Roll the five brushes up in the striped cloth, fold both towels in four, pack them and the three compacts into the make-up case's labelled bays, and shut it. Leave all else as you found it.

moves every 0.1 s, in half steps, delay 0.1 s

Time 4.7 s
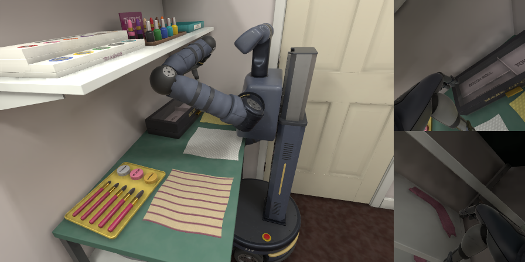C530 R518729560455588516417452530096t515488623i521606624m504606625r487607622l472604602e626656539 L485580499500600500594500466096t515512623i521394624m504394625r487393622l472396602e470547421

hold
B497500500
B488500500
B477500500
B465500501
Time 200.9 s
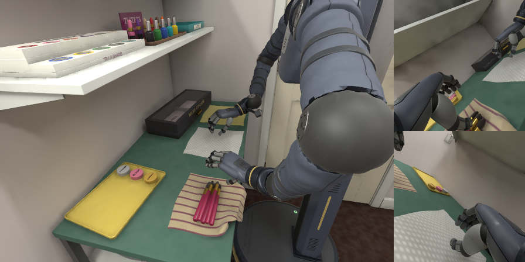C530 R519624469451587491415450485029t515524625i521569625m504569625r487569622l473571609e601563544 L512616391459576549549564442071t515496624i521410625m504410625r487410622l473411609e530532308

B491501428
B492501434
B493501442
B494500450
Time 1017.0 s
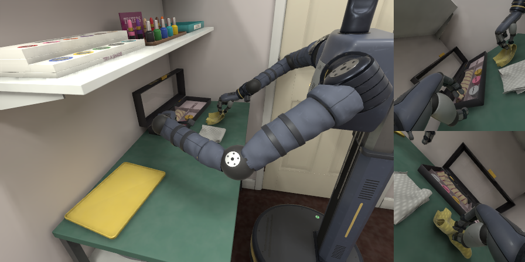C530 R527624521471594519407467518000t515537626i524551626m508551627r490543556l478542551e628569554 L466614462498587550504550413030t515476624i523431626m506431625r490460566l479461560e522590363

R484482504501500507500
R489488503501498507500
R492490503
hold
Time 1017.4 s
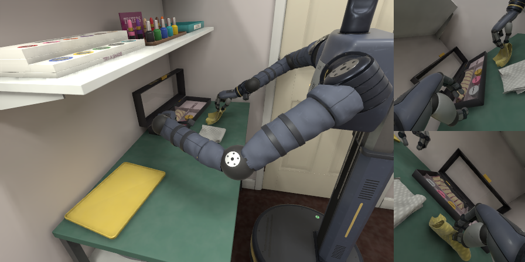C530 R524621522467592520409463517000t515537626i524551626m508551627r490543556l478542551e628569554 L466614462498587550504550413030t515476624i523431626m506431625r490460566l479461560e522590363

hold
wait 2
R500498500
R493486501500500503500
R487470504501500504500
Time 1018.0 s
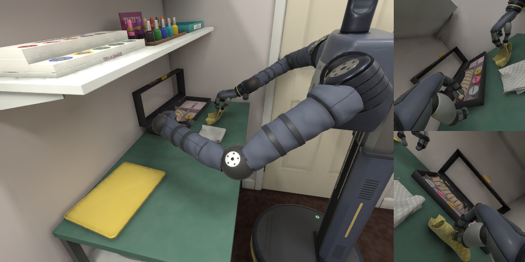C530 R524620522466592519409463517000t515537626i524551626m508551627r490543556l478542551e628569554 L466614462498587550503550413030t515476624i523431626m506431625r490460566l479461560e522590363

R479456507501500507500
R470446510503500508500e487486504
R465448513501500507500e482484504
R462450516501502507500e479490502
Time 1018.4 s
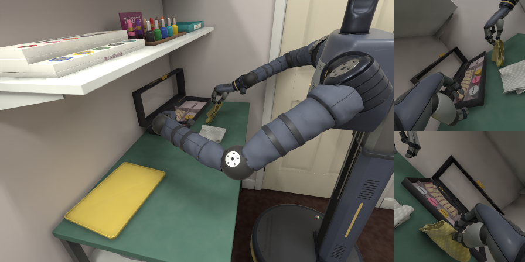C530 R517609524461590521411458516000t514537626i524551626m508551627r490543556l478542551e625566555 L466614462498587550504550413030t515476624i523431626m506431625r490460566l479461560e522590363

R458454520501502507500e473492499
R453454524501502504500
R452462529501504504500
R452472531501504504500
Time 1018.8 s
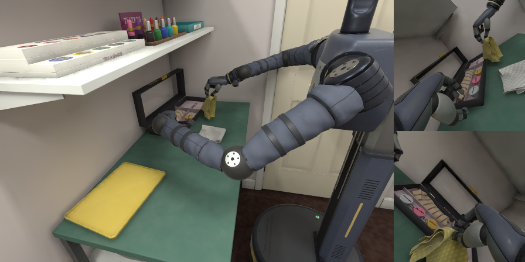C530 R509601529459588522413455518000t514537626i524551626m508551627r490543556l478542551e621564555 L466614462498587550504550413030t515476624i523431626m506431625r490460566l479461560e522590363

R454484536500504503500
R456490541499504501500
R459494550499504501500
R462496555500504500500
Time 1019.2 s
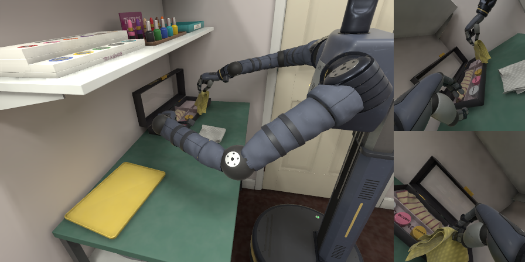C530 R498598538458588523414454521000t514537626i524551626m508551627r490543556l478542551e614564554 L466614462498587550504550413030t515476624i523431626m506431625r490460566l479461560e522590363

R464498557500504500500
R464496560499504501500
R465498558499504501500e477490497
R466498560499504501500
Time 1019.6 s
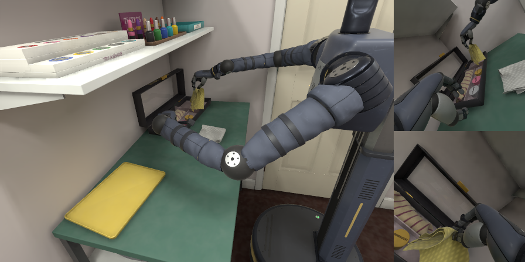C530 R490597551459588524414454524000t514537626i524551626m508551627r490543556l478542551e610563553 L466614462498587550504550413030t515476624i523431626m506431625r490460566l479461560e522590363

R468500561499506501500
R468502561499506501500
R468504561499506501500
R471504561497504503500
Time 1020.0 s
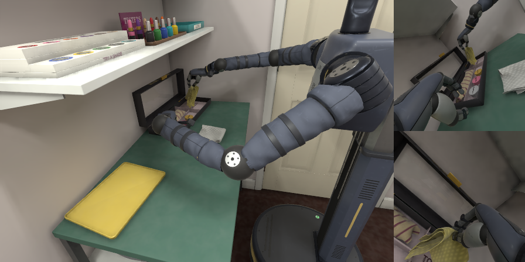C530 R483598564459588524416454528000t514537626i524551626m508551627r490543556l478542551e604562552 L466614462498587550504550413030t515476624i523431626m506431625r490460566l479461560e522590363

R473506558497504503500
R475508554
R479518544499502501500
R483526534497502503500
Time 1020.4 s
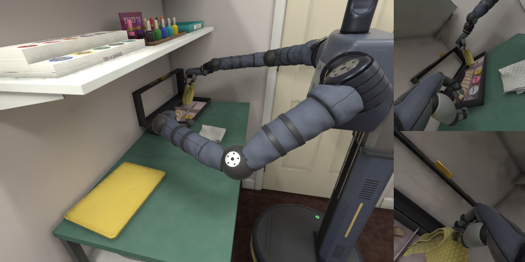C530 R478600575459588523417453530000t514537626i524551626m508551627r490543556l478542551e599562550 L466614462498587550504550413030t515476624i523431626m506431625r490460566l479461560e522590363

R487526524
R493522516499500501500
R497512506
R500504503
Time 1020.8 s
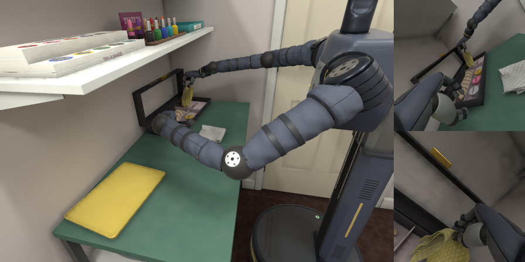C530 R476605579458588522417453531000t514537626i524551626m508551627r490543556l478542551e595563548 L466614462498587550504550413030t515476624i523431626m506431625r490460566l479461560e522590363

hold
hold
hold
hold
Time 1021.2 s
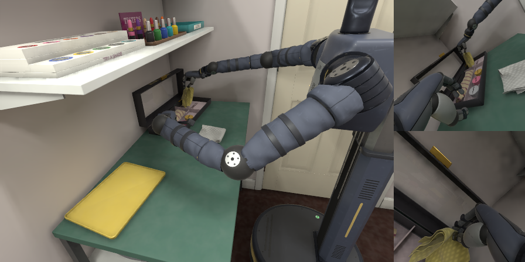C530 R476605579458588522417453531000t514537626i524551626m508551627r490543556l478542551e595563548 L466614462498587550504550413030t515476624i523431626m506431625r490460566l479461560e522590363

hold
hold
hold
hold
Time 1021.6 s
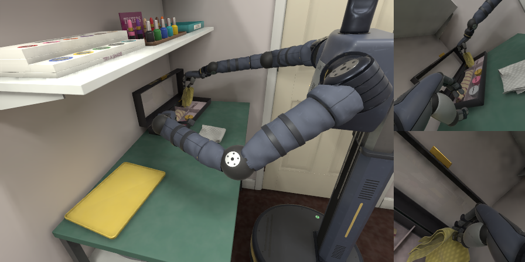C530 R476605579458588522417453531000t514537626i524551626m508551627r490543556l478542551e595563548 L466614462498587550504550413030t515476624i523431626m506431625r490460566l479461560e522590363

hold
R506488497503500497500
R511478494504500496500
R520472491506500494500
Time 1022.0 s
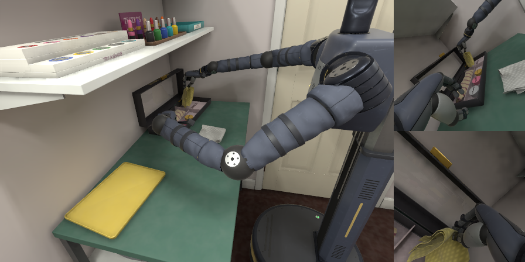C530 R477604579459588523417454530000t514537626i524551626m508551627r490543556l478542551e595563548 L466614462498587550504550413030t515476624i523431626m506431625r490460566l479461560e522590363

R525472489507500493500
R532476487507502493500e531480517
R537484483504502493500e534482517
R542490480504502493500
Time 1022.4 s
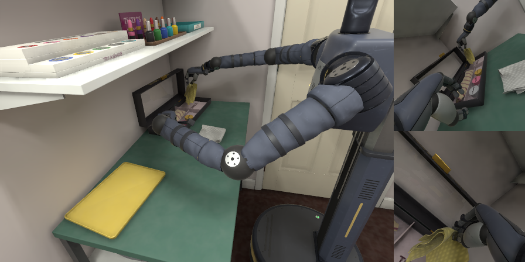C530 R484598576464589528415457529000t514537626i524551626m508551627r490543556l478542551e602559552 L466614462498587550504550413030t515476624i523431626m506431625r490460566l479461560e522590363

R545494480504502493500
R547496481503502492500
R547500481503502492500
R547506481503502492500
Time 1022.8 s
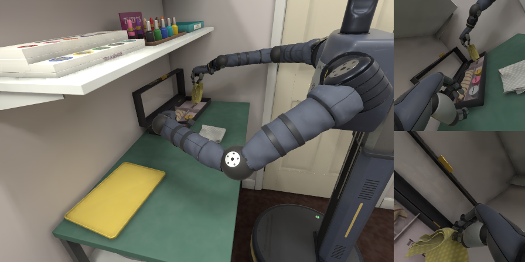C530 R493597573469590531413460529000t514537626i524551626m508551627r490543556l478542551e608558554 L466614462498587550503550413030t515476624i523431626m506431625r490460566l479461560e522590363

R545514483501502493500
R532520487501500496500
R517528494500500497500
R499534499
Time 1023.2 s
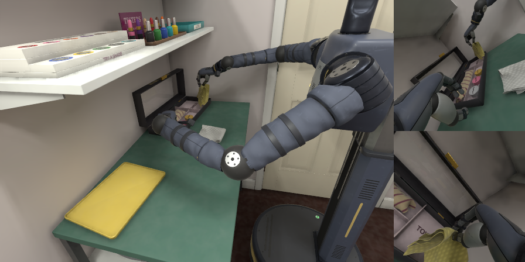C530 R501601570473591532412463529000t514537626i524551626m508551627r490543556l478542551e616559556 L466614462498587550503550413030t515476624i523431626m506431625r490460566l479461560e522590363

R484534504499500496500
R470528510497500494500
R459520516496502496500
R455520514496502496500
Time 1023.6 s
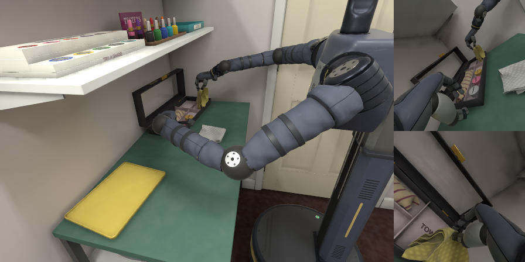C530 R496608572476592530411466530000t514537626i524551626m508551627r490543556l478542551e609561554 L466614462498587550504550413030t515476624i523431626m506431625r490460566l479461560e522590363

R458522514494502494500
R462524513496502496500e452500483
R465526513497500497500
R470526510497500497500
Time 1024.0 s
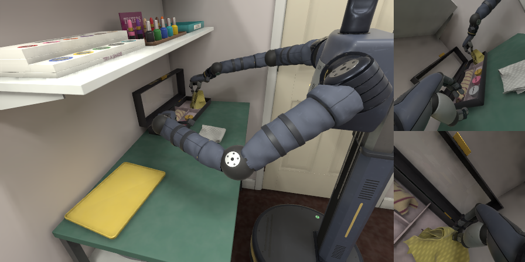C530 R488612574479594528410470532000t514537626i524551626m508551627r490543556l478542551e601562551 L466614462498587550504550413030t515476624i523431626m506431625r490460566l479461560e522590363

R476522510497502497500
R482518507
R487512504499500499500
R494506503
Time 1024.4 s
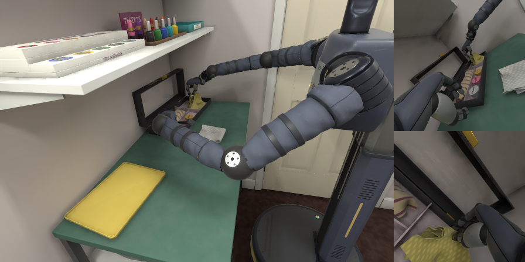C530 R483617576481595526410473533000t514537626i524551626m508551627r490543556l478542551e594563547 L466614462498587550504550413030t515476624i523431626m506431625r490460566l479461560e522590363

R499500501
hold
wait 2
R494506503500502500500
R487512504499504499500
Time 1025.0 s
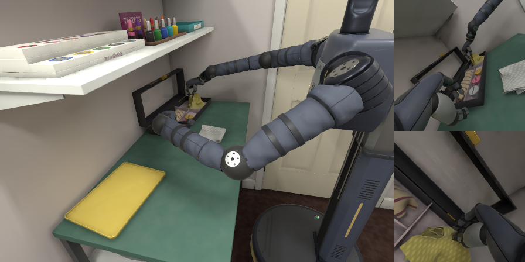C530 R482618576481595526410473534000t514537626i524551626m508551627r490543556l478542551e592564546 L466614462498587550503550413030t515476624i523431626m506431625r490460566l479461560e522590363

R482518507496506496500
R477522509494506497500
R479526510494506497500
R480530509493508496500
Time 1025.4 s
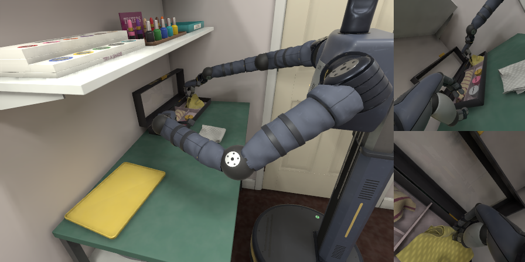C530 R479622578484596523411476538000t514537626i524551626m508551627r490543556l478542551e586565543 L466614462498587550504550413030t515476624i523431626m506431625r490460566l479461560e522590363

R482530510493508496500
R483530509493508499500
R489528506494506497500
R496526501
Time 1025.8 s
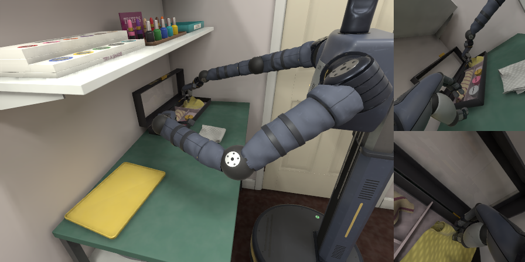C530 R475629580488598518412481544000t514537626i524551626m508551627r490543556l478542551e577567535 L466614462498587550504550413030t515476624i523431626m506431625r490460566l479461560e522590363

R499518501499500499500
R500514500499500499500
R500508500
hold
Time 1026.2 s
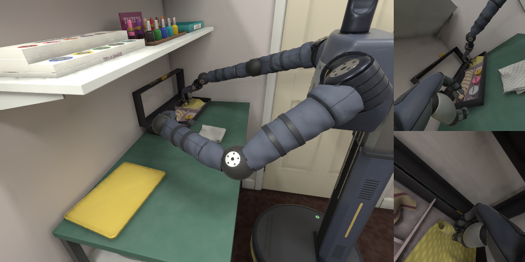C530 R475632580489598517412483544000t514537626i524551626m508551627r490543556l478542551e572568529 L466614461498587550503550413030t515476624i523431626m506431625r490460566l479461560e522590363

hold
hold
R500498503503500503500t504529488i497489495m497486492r500500501l500500501
R500496503504500507500t502516494i498497498m498495495r500499502l500500503
R500494503504500510500t501501498i499507500m499506498r500499505l501498506
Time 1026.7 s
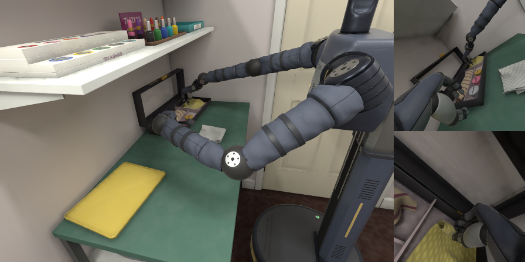C530 R475632580489598518412482544000t514537626i524551626m508551627r490543556l478542551e572568530 L466614461498587550504550413030t515476624i523431626m506431625r490460566l479461560e522590363

R497492503506498511500t501495498i500510500m499510498r500498505l501497507
R492490503506498511500t501493499i500509499m499509499l500499503
R487490504506498511500m499507500r500500502l500500502
R484490504506498511500t500497500i500502500m500502500r500500502l500500502
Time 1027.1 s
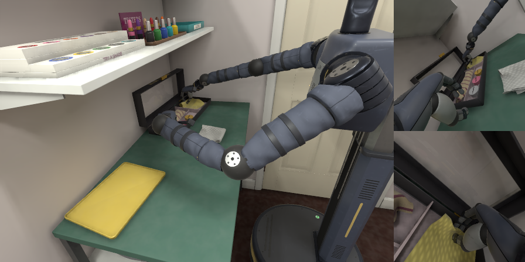C530 R473630581480595522414472542013t515533624i524561625m506561625r490541562l478540557e576569533 L466614462498587550503550413030t515476624i523431626m506431625r490460566l479461560e522590363

R484490504504500510500t500500501
R487484504504500510500m500499500r500500502
R493472501506498508500t500501500i500499500r500500502
R507456496
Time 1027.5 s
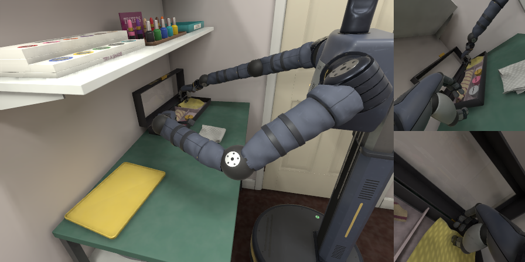C530 R470628582474593525416465541015t515532625i524562625m507562625r490541564l478539559e575570532 L466614462498587550504550413030t515476624i523431626m506431625r490460566l479461560e522590363

R524442487500496503500e558476558
R547442470499496501500r500499501e582478567
R561452459499496499500e589484560
R544472470500496500500e560490536
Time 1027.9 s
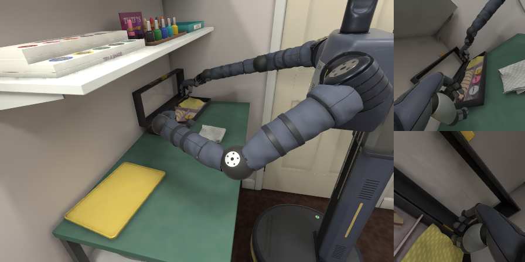C530 R474617579471592526416462538014t515532624i524561625m506562625r490541565l478539559e587566543 L466614462498587550504550413030t515476624i523431626m506431625r490460566l479461560e522590363

R517490489
hold
hold
hold
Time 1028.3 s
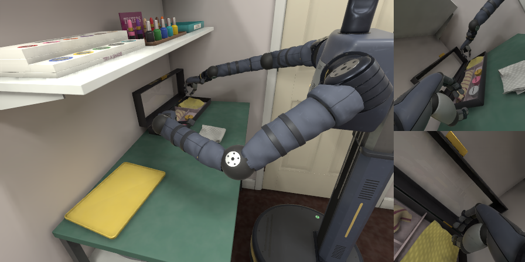C530 R480614575470592525415462537014t515533624i524561625m506562625r490540566l478539559e594565547 L466614462498587550504550413030t515476624i523431626m506431625r490460566l479461560e522590363

hold
hold
R500500497
hold
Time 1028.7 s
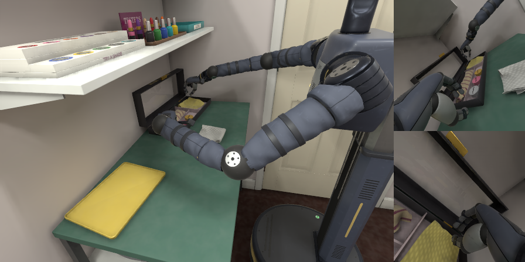C530 R480614575470592525415462537014t515533624i524561625m506562625r490540566l478539559e594565547 L466614462498587550503550413030t515476624i523431626m506431625r490460566l479461560e522590363

hold
R501498501
hold
R504498493499500499500t500491500i500509500m500509500
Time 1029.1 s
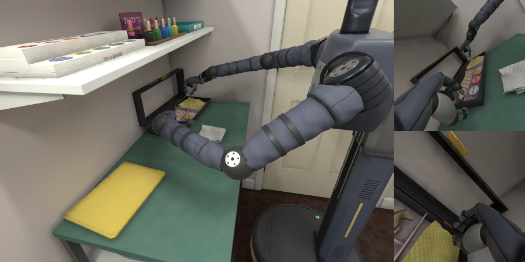C530 R480613575470592525415462537014t515533624i524561625m506562625r490540566l478539559e594565547 L466614462498587550503550413030t515476624i523431626m506431625r490460566l479461560e522590363

R510498476t500487500i500513500m500513500
R518496459499500496500m500511500
R527496445500498494500
R529496436499498496500
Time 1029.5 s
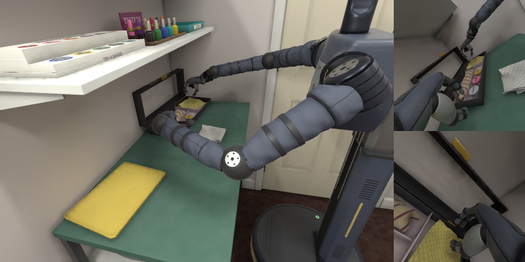C530 R483613568472593524414464537037t515521624i524573625m506574625r490540566l478539559e597565548 L466614462498587550504550413030t515476624i523431626m506431625r490460566l479461560e522590363

R529496433497498494500
R528496432497498494500
R527498433497496494500
R527500433497496494500
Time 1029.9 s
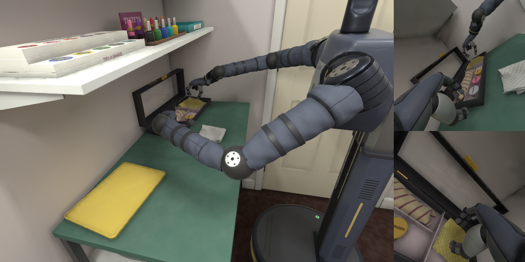C530 R490612552475594522412468536039t515520624i524574625m506574625r490540566l478539559e602566550 L466614462498587550504550413030t515476624i523431626m506431625r490460566l479461560e522590363

R525500432497498494500
R525502429497498494500e500500500
R524504428496496496500e497498500
R522504429496496496500
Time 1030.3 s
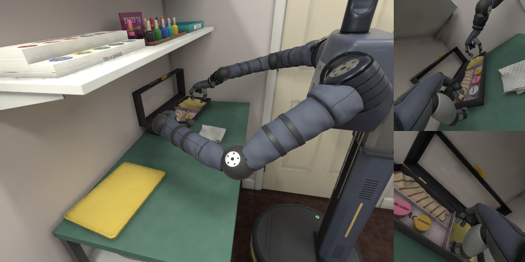C530 R495613537478595520411472535039t515520624i524574625m506574625r490540566l478539559e603566550 L466614462498587550504550413030t515476624i523431626m506431625r490460566l479461560e522590363

R521504431497498494500
R522504429496498493500
R522506429494496494500
R524508431496496496500
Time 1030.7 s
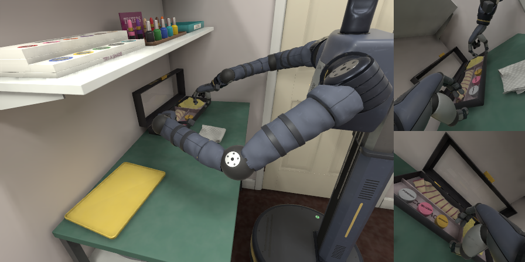C530 R500614522481597516409476534039t515520624i524574625m506574625r490540566l478539559e601568549 L466614462498587550503550413030t515476624i523431626m506431625r490460566l479461560e522590363

R524510431496498496500
R524510431496498496500
R524508433496498496500e482510487
R525510435494498494500e482508487
